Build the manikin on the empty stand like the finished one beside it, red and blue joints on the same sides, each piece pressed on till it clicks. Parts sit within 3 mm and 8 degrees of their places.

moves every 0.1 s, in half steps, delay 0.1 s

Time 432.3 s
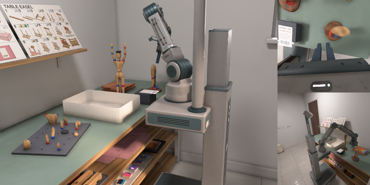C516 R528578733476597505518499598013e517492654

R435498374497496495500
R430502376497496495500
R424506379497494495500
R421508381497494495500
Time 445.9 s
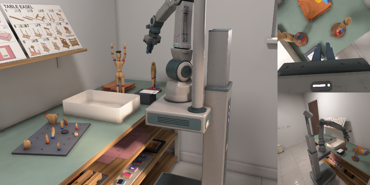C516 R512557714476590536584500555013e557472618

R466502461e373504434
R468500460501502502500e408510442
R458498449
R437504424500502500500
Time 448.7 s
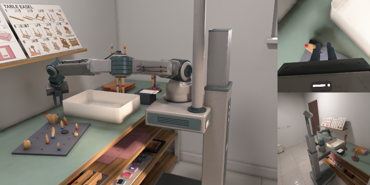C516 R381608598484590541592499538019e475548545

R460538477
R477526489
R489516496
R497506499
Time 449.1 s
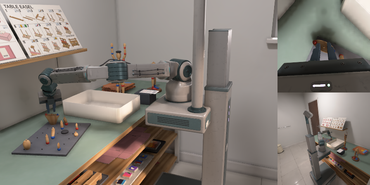C516 R374615593483590541592500538019e470556550

hold
R500498500
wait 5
R501508502
R502518504
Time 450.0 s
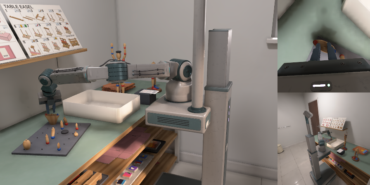C516 R374616593483590540592500538019e470556550

R502516504
R501506502499500498482
hold
R500500500500500500500
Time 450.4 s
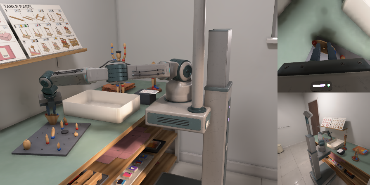C516 R374618594483590540592500538019e470557550

hold
hold
hold
hold
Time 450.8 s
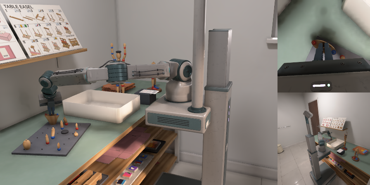C516 R374618594483590540592500538005e470557550

R501492502
R503482501
R513468498e509488487
R522454496
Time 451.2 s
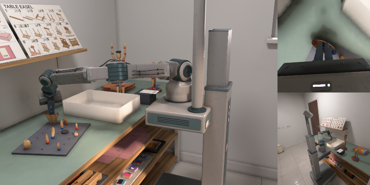C516 R375616594483590540592500539005e470556550

R539440499
R555428504500498500500
R576420515500496500500
R593420527502494499500
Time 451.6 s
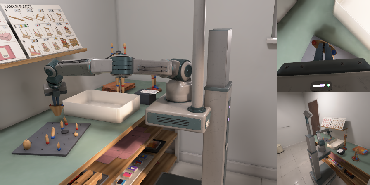C516 R384603594482590540592501540005e476548544

R602424537502490499500e573426458
R607428546502486499500e574424469
R608436555502484499500e574418482
R609440561499480498500e573412496
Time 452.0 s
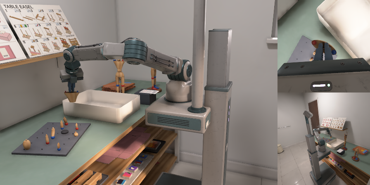C516 R405588602479590539588501547005e491531535

R608446563499478498500e571408510
R606450569502476499500e571404524
R604454574502474499500e569402538
R602456579502472499500e567404552
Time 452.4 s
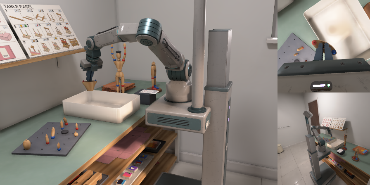C516 R428577615473590534579500561005e507512537

R600458583500472500500e567406565
R599460586500474500500
R598464588502474499500
R594468590502474499500
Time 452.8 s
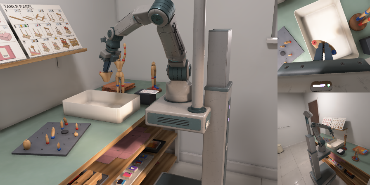C516 R449569633466590528565501576005e521492550

R592470594502474499500
R591470598502474499500
R589472602502472499500
R585474603500472500500e509474573
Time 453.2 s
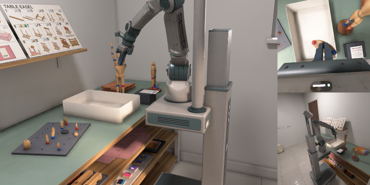C516 R469564652462590521549500587005e534478568

R582476607500474500500e483482570
R581478608502474499500e475484578
R579482609502474499500e491484597
R578484611502474499500e522484616
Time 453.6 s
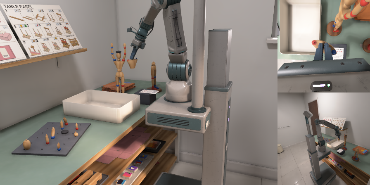C516 R486559674458590513530500595005e533474585

R573486611500472500500e567486630
R570486613500474500500
R567488616501476502500
R563492618503476501500e615530638
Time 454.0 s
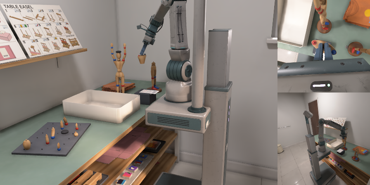C516 R501556697457590504512501599005e546471612

R558496621502480499500e602548635
R553500623500484500500e580560630
R549504625500486500500e569574625
R544510623502490499500e550580618
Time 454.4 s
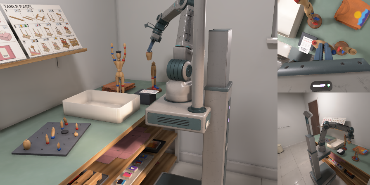C516 R514556723456590498497501600005e568480640

R535514614502494499500e533580606
R526514601500496500500e518576593
R515516582e504566573
R508516563e492548553
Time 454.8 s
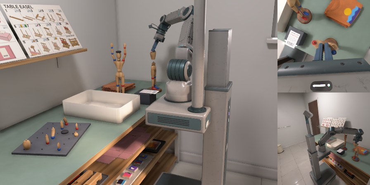C516 R521559746457590496492501600005e576497663

R501514539503500501500
R500508522
R498504510
hold
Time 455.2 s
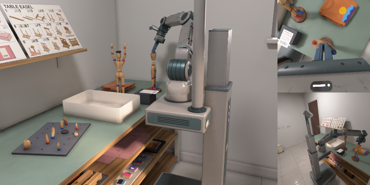C516 R522562754456590497492500600005e575505672

hold
hold
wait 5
R501504497
R501508497498500501500e508508503
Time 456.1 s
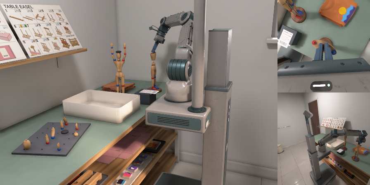C516 R522562754456590497492500600005e575505672

R499510498e512514506
R500512500e512514506
R500514500e508508503
R500516500e506504504
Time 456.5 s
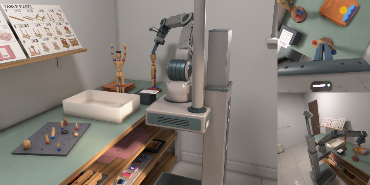C516 R522564753456590496492501600005e577507673

R500520500
R500522500
R500524500
R500520500
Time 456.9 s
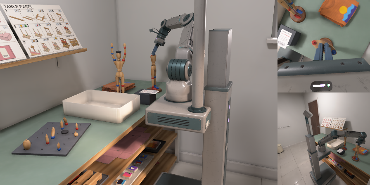C516 R522566753455589497492500600005e578508673

R500510500
R500502500
R500500500
hold
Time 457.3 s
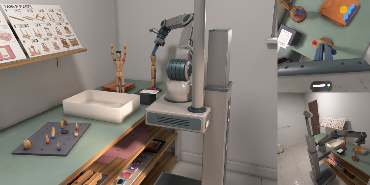C516 R522566753456589496492500600005e578508673

hold
R500500500499500498510
R500500500499500498507
hold
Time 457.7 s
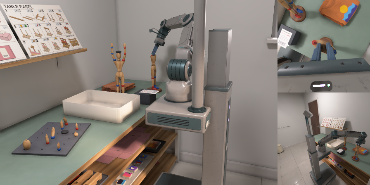C516 R522566753456590496492501600015e578508673

hold
R500496500
R503488501
R498482492
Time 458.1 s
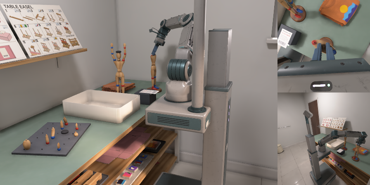C516 R522566753456590496492501600012e577508673

R491482476
R480486454500502500500
R469494435
R457504414500504500500e502444439
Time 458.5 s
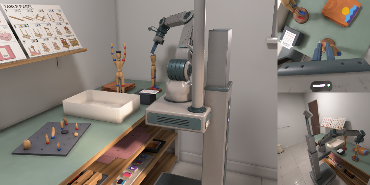C516 R519563747456590496493501600012e578504669

R448512396500506500500e493436426
R442516384499510498500e485432418
R438520379499514498500e476436418
R436526380499518498500e464438415
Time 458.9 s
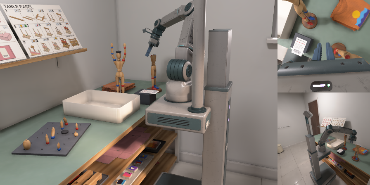C516 R508565725457590499499501600012e577491655

R438528379500522496500
R438528379499524494500
R436528380498526496500
R436530380498528496500e418458402
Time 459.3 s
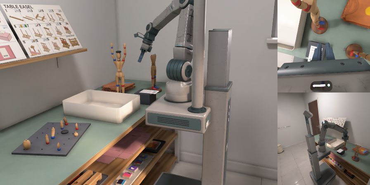C516 R494571700460591506515500599012e567479636

R438530381498530496500e401464390
R444528394497526495506e378476379
R460524422498520496500e377494386
R467518440499514498500e407504407
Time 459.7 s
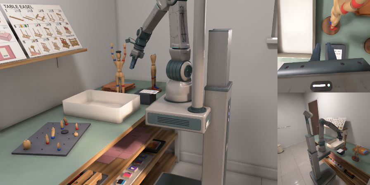C516 R482577677465593513535500594018e546471613

R473514449497514499500e440508431
R470514441497514499500
R454522418499520498500
R442530393498526496500
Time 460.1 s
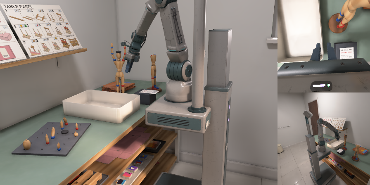C516 R475580665468593516545501589018e530473596

R438534381498530496500
R438536381496530497500
R439538383496530497500
R437538382496530495500e464580373
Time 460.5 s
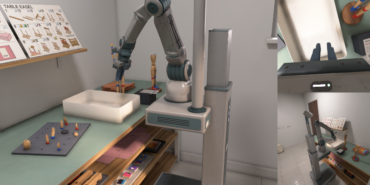C516 R462588640474594521563500577018e519482570

R437538382496530495500e472588378
R438538381495530498500e483590391
R439540383495528498500e491590407
R437540382495528498500e493588421
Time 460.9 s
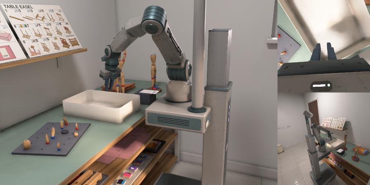C516 R449596615482596523579500562018e513500544

R437542382495528498500e493586435
R437542384495528498500e492580446
R437544384496524500500e490576456
R437546384496520500500e488572466
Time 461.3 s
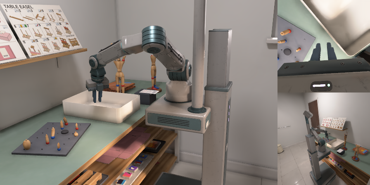C516 R436605590489596524590499544018e511519529

R437548384496516500500e485568474
R438548390497512499500e480566481
R443548401498508501500e479556488
R451546412498506501500e479552492
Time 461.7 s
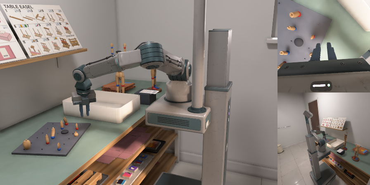C516 R423615566492597524594499534018e508534523

R462540434e480544496
R470536452e484534499
R483528473e491520500
R492520488e494510501
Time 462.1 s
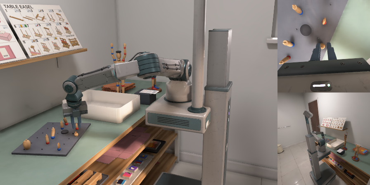C516 R416624553493597523595499532018e504544521

R496508497498500501500e498502501
Re498502501
hold
hold
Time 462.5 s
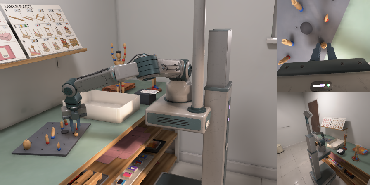C516 R415626553492597523595500532018e503546522

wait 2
R499504498
R500508496
R500512496
R501512497
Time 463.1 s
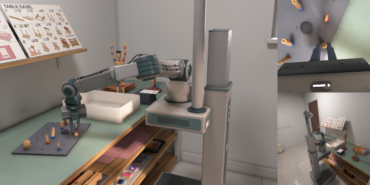C516 R415627552492597523595500532018e503547522

hold
R501504502500500500482
hold
hold
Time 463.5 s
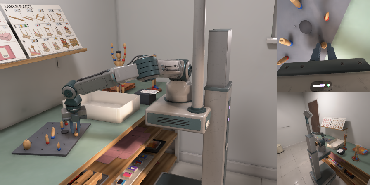C516 R415628552492597523595500532009e503547521

hold
R502498499
R502492499
R501482502
R506470513
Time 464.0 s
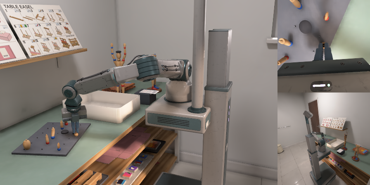C516 R415628552492597523595500532005e503547521

R517458525
R531450545e520462499
R542446564e527454500
R555442582500502500500e529442506
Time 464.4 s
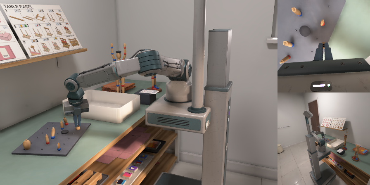C516 R419620557492597523595500533005e506541522

R565440598500504500500e528438511
R569440607502506499500e523440516
R571444610502508499500e518440520
R572446612502508499500e514442524
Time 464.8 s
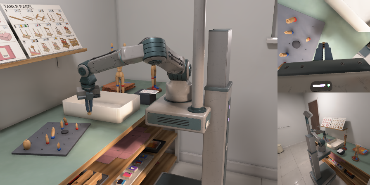C516 R432608576492597522595501530005e512528524

R572446612502510499500e509446529
R572448614502512499500e502450532
R571450615502512499500e497452535
R571452615500512500500e490452540
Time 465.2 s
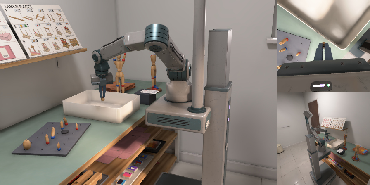C516 R447597599494597523597501524005e514516530

R571452617502512499500e486454544
R571454617502512499500e481456549
R571454617502512499500e476458556
R570456617502512499500e472458562
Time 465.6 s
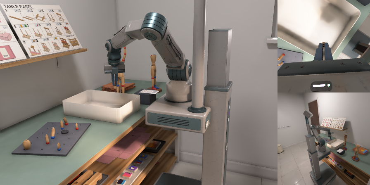C516 R462587623496597523599501516005e512505539

R571456619502514499500e472458571
R569458620502514499500e471460578
R569458620502512499500e472460585
R567458621502512499500e473460593
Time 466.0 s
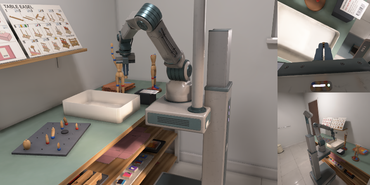C516 R477578648498597524600500506005e506496554

R569458620502512499500e479462599
R567460621502512499500e486466604
R567464621500512500500e491468611
R565466622500512500500
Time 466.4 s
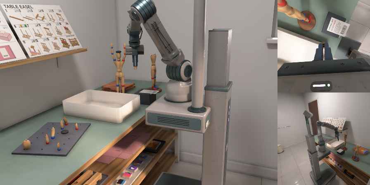C516 R492570673500597524600500498005e502487575

R566466624502512499500
R564466624502512499500
R562468624502512499500e501498617
R559472627500510500500e495510618
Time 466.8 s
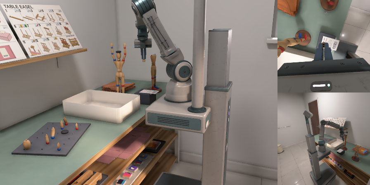C516 R505563698503597523599500489005e503483600

R557476628500508500500e492520622
R556480631503506501500e493528625
R551484629503506501500e498538625
R538490621e502546619
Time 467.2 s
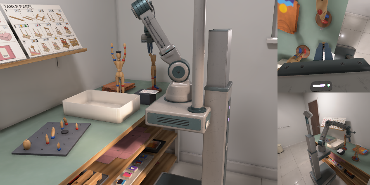C516 R518557725504597523599500483005e501486625

R527498611e505550608
R513508591
R502514570500502500500
R495514545
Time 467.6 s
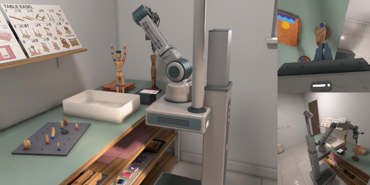C516 R524556748505597523598500482005e503496648

R492512524
R494506510
hold
hold
